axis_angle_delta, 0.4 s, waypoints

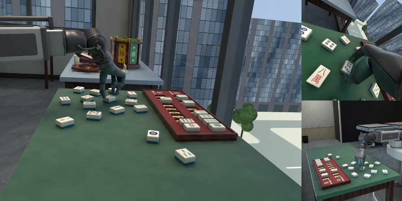R 548 328 38, -1 -1 -100, 53 85 -1, 48, tips 15 15 122, 24 78 123, 6 80 123, -8 31 78, -18 32 70. Base. Camera 669 -642 306, 4 96 -28, 100 -2 9

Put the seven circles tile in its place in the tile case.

position: 0.1 0.1 -1.3; rotation: -0.10 -0.99 -0.03 0.1; gripper: 2.5; thumb: 0.0 0.1 -0.1; index: 0.0 -0.5 0.0; middle: 0.0 -0.6 0.0; ring: 0.0 0.0 -0.2; little: 0.0 0.0 0.1
base: 0.0 0.0 0.0
